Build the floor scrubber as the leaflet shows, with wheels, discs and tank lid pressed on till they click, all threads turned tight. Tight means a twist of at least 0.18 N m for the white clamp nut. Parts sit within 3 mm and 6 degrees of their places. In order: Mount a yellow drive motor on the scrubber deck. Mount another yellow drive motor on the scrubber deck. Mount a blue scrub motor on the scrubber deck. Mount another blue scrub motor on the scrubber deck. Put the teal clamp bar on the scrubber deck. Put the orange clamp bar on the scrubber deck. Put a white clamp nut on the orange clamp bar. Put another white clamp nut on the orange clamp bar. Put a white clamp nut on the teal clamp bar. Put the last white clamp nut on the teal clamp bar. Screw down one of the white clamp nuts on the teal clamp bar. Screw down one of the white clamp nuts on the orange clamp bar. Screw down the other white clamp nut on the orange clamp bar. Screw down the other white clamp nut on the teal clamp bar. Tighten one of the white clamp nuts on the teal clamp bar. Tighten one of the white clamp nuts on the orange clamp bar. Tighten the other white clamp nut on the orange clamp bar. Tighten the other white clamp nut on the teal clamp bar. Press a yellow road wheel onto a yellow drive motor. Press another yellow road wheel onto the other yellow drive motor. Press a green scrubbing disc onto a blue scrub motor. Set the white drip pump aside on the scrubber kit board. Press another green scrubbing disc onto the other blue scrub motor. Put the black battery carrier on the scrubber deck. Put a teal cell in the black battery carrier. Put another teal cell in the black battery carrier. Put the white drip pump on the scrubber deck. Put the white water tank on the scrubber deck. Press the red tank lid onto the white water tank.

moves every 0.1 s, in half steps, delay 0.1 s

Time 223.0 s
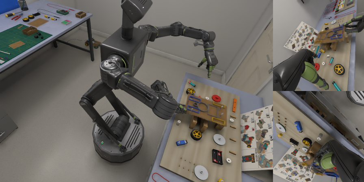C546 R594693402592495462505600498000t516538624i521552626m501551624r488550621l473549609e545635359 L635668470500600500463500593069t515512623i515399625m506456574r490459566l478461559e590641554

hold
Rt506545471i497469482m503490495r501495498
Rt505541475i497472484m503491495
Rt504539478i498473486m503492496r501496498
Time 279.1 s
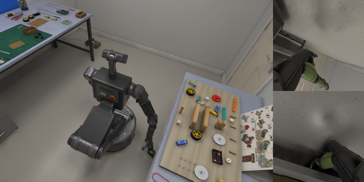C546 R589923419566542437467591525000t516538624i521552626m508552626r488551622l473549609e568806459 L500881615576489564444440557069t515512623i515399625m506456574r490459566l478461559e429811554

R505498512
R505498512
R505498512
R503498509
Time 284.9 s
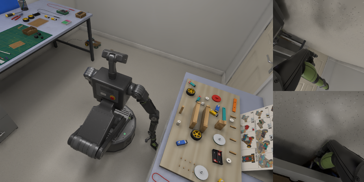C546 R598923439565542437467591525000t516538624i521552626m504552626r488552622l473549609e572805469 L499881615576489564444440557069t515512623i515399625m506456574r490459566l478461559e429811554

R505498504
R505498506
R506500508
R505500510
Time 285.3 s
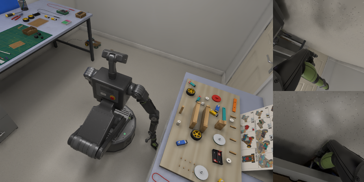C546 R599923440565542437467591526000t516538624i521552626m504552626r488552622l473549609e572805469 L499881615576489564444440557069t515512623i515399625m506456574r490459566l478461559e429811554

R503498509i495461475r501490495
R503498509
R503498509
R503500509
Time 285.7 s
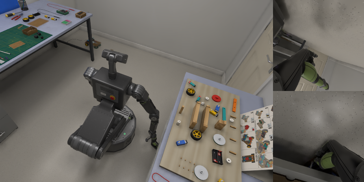C546 R600923442565542437467591526000t516538624i522552626m504552626r488552622l473549609e573806470 L499881615576489564444440557069t515512623i515399625m506456574r490459566l478461559e429811554

R503500509
R503498509
R503498509
R506500508
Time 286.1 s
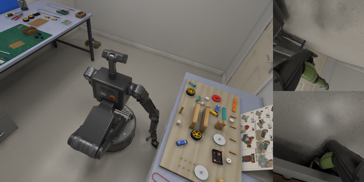C546 R600923444565542437467591526000t516538624i522552626m504552626r488552622l473549609e573806471 L499881615576489564444440557069t515512623i515399625m506456574r490459566l478461559e429811554

R505500510
R503498509
R503498509502498501500
R503500509
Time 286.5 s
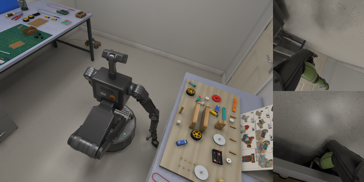C546 R601923445565542437467591526000t516538624i522552626m504552626r488552623l473549609e573806472 L499881615576489564444440557069t515512623i515399625m506456574r490459566l478461559e429811554

R503500509
R503498509
R504498507
hold
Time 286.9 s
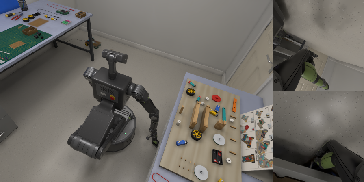C546 R602923447566542437467591526000t516538624i522552626m504552626r488552623l473549609e573806473 L499881615576489564444440557069t515512623i515399625m506456574r490459566l478461559e429811554

hold
hold
R502500501
R505500506
R504498507
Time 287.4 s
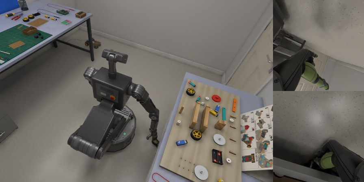C546 R602923448566542437467591526000t516538624i522552626m504552626r488552623l473549609e572806473 L499881615576489564444440557069t515512623i515399625m506456574r490459566l478461559e429811554

R505498510502500501500
R505498510
R505500510502500501500
R503500509
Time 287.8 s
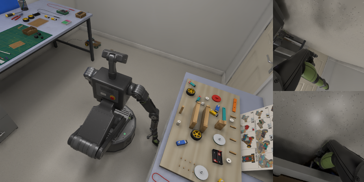C546 R603923450565542437467591526000t516538624i522552626m504552626r488552623l473549609e572806474 L499881615576489564444440557069t515512623i515399625m506456574r490459566l478461559e429811554

R503498509
R505498510502500501500
R505500510
R503500509500500500500
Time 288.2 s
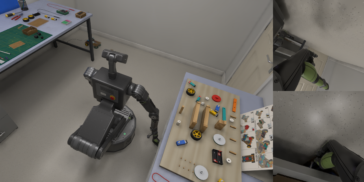C546 R604923451565542437467591527000t516538624i522552626m504552626r488552623l473549609e572806475 L499881615576489564444440557069t515512623i515399625m506456574r490459566l478461559e429811554

R503498509
R506498508502500501500
R506500508
R503500509
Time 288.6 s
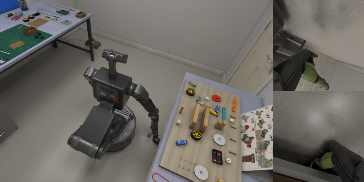C546 R605923453564542436467591527000t516538624i522552626m504552626r488552623l473549609e572806476 L499881615576490564444440557069t515512623i515399625m506456574r490459566l478461559e429811554

R503500509502500501500
R506498508
R505498510
R503498509500500500500t506548468m501487492
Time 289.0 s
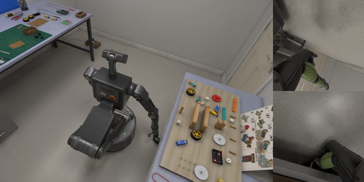C546 R605923455564542436467591527000t516538624i522552626m504552626r488552623l473549609e571807477 L499881615576490564444440557069t515512623i515399625m506456574r490459566l478461559e429811554

R503500509
R504500507502500501500
hold
hold
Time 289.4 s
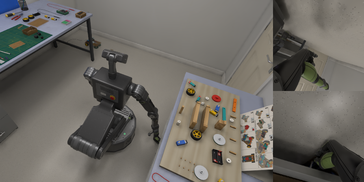C546 R606923457563542435467591527000t516538624i522552626m509552626r488552623l473549609e570808478 L499881615576490564444440557069t515512623i515399625m506456574r490459566l478461559e429811554

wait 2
R499500498 B501500500
R497500495 B503500500
R496498493 B505500500
R497498491m496486492 B506500500
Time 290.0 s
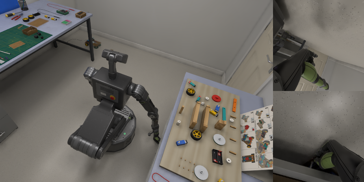C546 R606923457563542435468591527000t516538624i522552626m509552626r488552623l473549609e570807478 L500881615576489564444440557069t515512623i515399625m506456574r490459566l478461559e429811555

R496500486e506496500 B507499500
R493500483e505496497 B509499500
R493498481 B510499500
R492498479 B511500500
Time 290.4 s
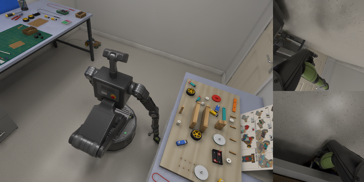C546 R606923457564542435467591527000t516538624i522552626m509552626r488552623l473549609e573807480 L501881618576490564444440557069t515512623i515399625m506456574r490459566l478461559e430811557

R490498478 B512500500
R489498476t506548468m496485491 B514499500
R487500473 B515499500
R488500471 B515499500
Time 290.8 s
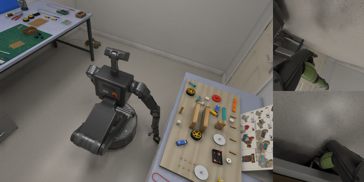C546 R606923457564542435467591527000t516538624i522552626m508552626r488552623l473549609e576806482 L503881623576489564444440557069t515512623i515399625m506456574r490459566l478461559e433811562

R488498471 B515499500
R488498471 B516499500
R486500471 B517499500
R488500471 B517499500
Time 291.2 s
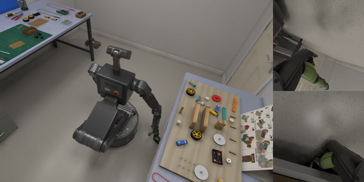C546 R606923456563542435467591527000t516538624i522552626m507552626r488552623l473549609e580805485 L506881629576489564444440557069t515512623i515399625m506456574r490459566l478461559e436811568

R488498471 B517499500
R486498471 B516500500
R488498471 B516500500
R488498471 B516499500
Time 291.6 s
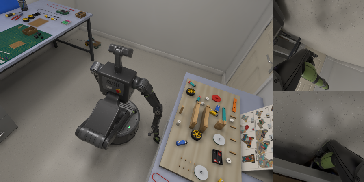C546 R606923457563542435467591527000t516538624i522552626m507552626r488552623l473549609e582805488 L509881635576490564444440557069t515512623i515399625m506456574r490459566l478461559e439811575

R489500474 B515499500
R489500476 B514499500
R489498476 B513499500
R490498478 B512499500
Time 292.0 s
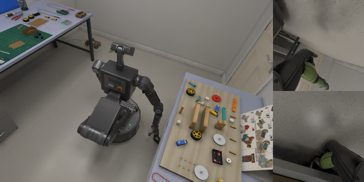C546 R606923457563542435467591527000t516538624i522552626m507552626r488552623l473549609e584806491 L512881641576489564444440557069t515512623i515399625m506456574r490459566l478461559e442811581

R489500480 B511500500
R493500483 B510500500
R494498486 B509499500
R495498488 B507499500
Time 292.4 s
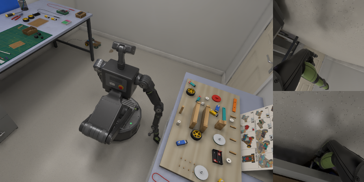C546 R606923457563542435467591527000t516538624i522552626m507552626r488552623l473549609e585806493 L514881646576489564444440557069t515512623i515399625m506456574r490459566l478461559e444811585

R497498491 B506500500
R498498493 B504500500
R499498496
B501500500
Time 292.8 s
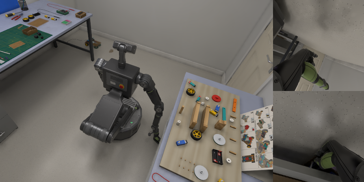C546 R606923457563542435467591527000t516538624i522552626m507552626r488552623l473549609e586806494 L516881648576490564444440557069t515512623i515399625m506456574r490459566l478461559e445811588

hold
hold
hold
R500498500500500500500
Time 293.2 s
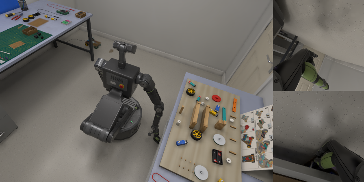C546 R606923457563542435467591527000t516538624i522552626m507552626r488552623l473549609e586806495 L516881648576489564444440557069t515512623i515399625m506456574r490459566l478461559e445811588

R501498504
R504498507t507548468i495462475r501489494
R505498510
R505498510
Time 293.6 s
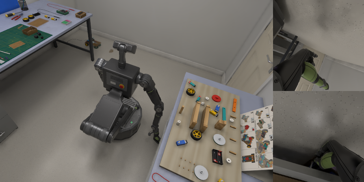C546 R607923457563542435468591527000t516538624i522552626m507552626r488552622l473549609e586806495 L516881648576489564444440557069t515512623i515399625m506456574r490459566l478461559e445811588

R503498509
R503498509
R503500509r502488494
R503500509
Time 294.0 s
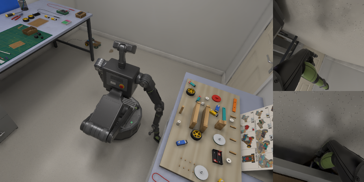C546 R608923459563542435468591527000t516538624i521552626m507552626r487552622l473549609e587806496 L516881648576489564444440557069t515512623i515399625m506456574r490459566l478461559e445811588

R503498509
R505498510
R506498508r503487493
R503500509
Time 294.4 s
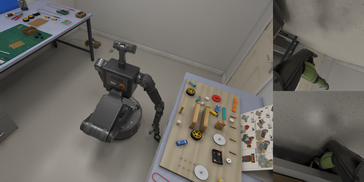C546 R608923461563542435468591527000t516538624i521552626m507552626r486551622l473549609e587806497 L516881648576489564444440557069t515512623i515399625m506456574r490459566l478461559e445811588

R503500509
R503500509r504486493
R504498507
R503498509r505485493
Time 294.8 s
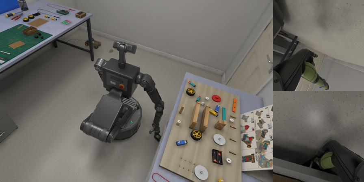C546 R609923463563542435468591527000t516538624i521552626m507551626r485550622l473549609e587806498 L516881648576489564444440557069t515512623i515399625m506456574r490459566l478461559e445811588

R503498509
R503498509
R506498508r500493496
R506500508r499495496
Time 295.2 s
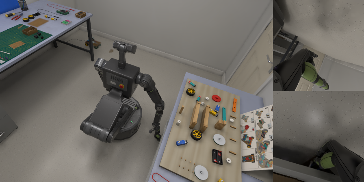C546 R610923465563542435468591527000t518538624i521552626m507551625r490548622l473549609e588805499 L516881648576489564444440557069t515512623i515399625m506456574r490459566l478461559e445811588

R502500507
Rt505548468r501491495
hold
hold
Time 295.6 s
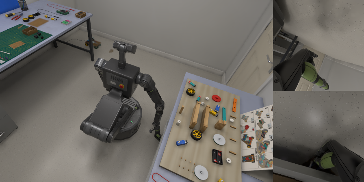C546 R610923466563542435467591527000t517538624i521552626m507551626r488550622l473549609e588806499 L516881648576489564444440557069t515512623i515399625m506456574r490459566l478461559e445811588

hold
B497502500
B494505500
B492507500
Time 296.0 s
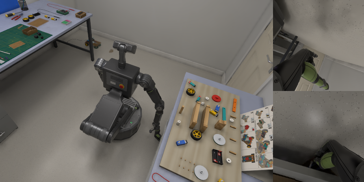C546 R610923465563542435467591527000t517538624i521552626m507551626r489550622l473549609e587806499 L515881648576490564444440557069t515512623i515399625m506456574r490459566l478461559e445811588

B491508500
R500498500 B491507500
B492506500
Rm499485491r500492496 B494504500
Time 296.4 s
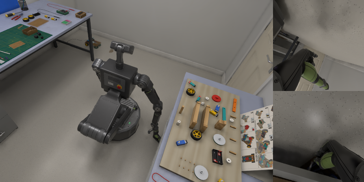C546 R605923463564542435467591527000t517538624i521552626m507551626r489550622l473549609e583805497 L510881646576489564444440557069t515512623i515399625m506456574r490459566l478461559e440811586

hold
Rm500487492r501491495 B500502500
Rm501491495r502490495 B502503500
Rt505548468m502493496 B502506500
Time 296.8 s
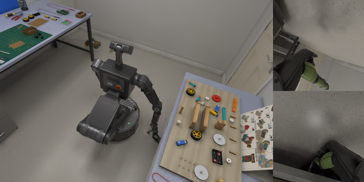C546 R604923463564542435467591527000t516538624i521552626m501550625r487549621l473549609e581805496 L509881645576490564444440557069t515512623i515399625m506456574r490459566l478461559e439811585

Rm503494497 B502508500
Rm503493496 B503511500
Rm502491495 B504512500
Rm501489494 B504513500
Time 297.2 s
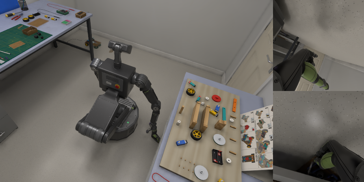C546 R601923465564542435467591527000t516538624i521552626m504552626r487550622l473549609e579805498 L506881648576489564444440557069t515512623i515399625m506456574r490459566l478461559e436811587

B504514500
B504515500
Rm502491495 B504515500
B504514500
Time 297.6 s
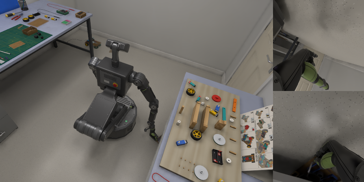C546 R596923469563542435468591527000t516538624i521552626m503551626r487550622l473549609e574805502 L501881652576489564444440557069t515512623i515399625m506456574r490459566l478461559e431811591

B503513500
Rm501489493 B503511500
B503509500
B502507500
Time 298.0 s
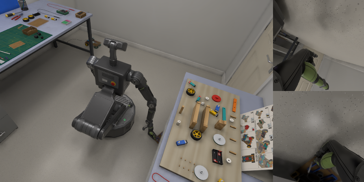C546 R591923473563542435468591527000t516538624i521552626m504551625r487550622l473549609e569805505 L497881655576489564444440557069t515512623i515399625m506456574r490459566l478461559e426811594

B501505500
B501503500
hold
hold
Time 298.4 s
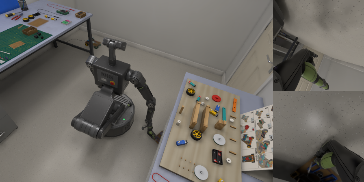C546 R590923474563542435468591527000t516538624i521552626m505551625r487550622l473549609e567805507 L495881656576489564444440557069t515512623i515399625m506456574r490459566l478461559e424811596

hold
R500498500500500500500 B500501500
B503507500
B508519500
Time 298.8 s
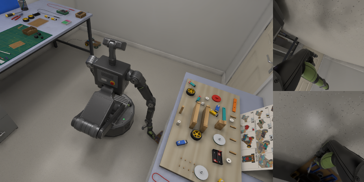C546 R590923474563542435467591526000t516538624i521552626m505551625r487550622l473549609e567806507 L495881656576489564444440557069t515512623i515399625m506456574r490459566l478461559e424811596

B514531500
B518542501
B521550501
B524555501
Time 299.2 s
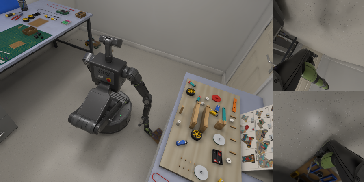C546 R579923486564541435468591526000t516538624i521552626m505551625r487550622l473549609e558805517 L484881668576490564443440557069t515512623i515399625m506456574r490459566l478461559e415811605

Rt504548468 B525557500
B524556500
B523552500
B520546501
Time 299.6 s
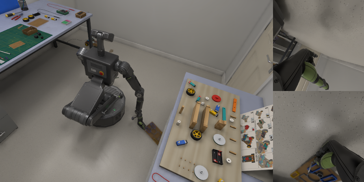C546 R560923505564541435468591526000t516538624i521552626m505551625r487550622l473549609e540806536 L465881687576489564443440557069t515512623i515399625m506456574r490459566l478461559e397811624

B517538501
R500500500502500501500 B512527500
B506515500
hold
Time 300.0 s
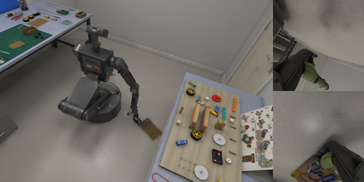C546 R549923517564541435468591526000t516538624i521552626m505551625r487550622l473549609e527806549 L453881699576490564443441557069t515512623i515399625m506456574r490459566l478461559e384811638

hold
R502500501
hold
hold
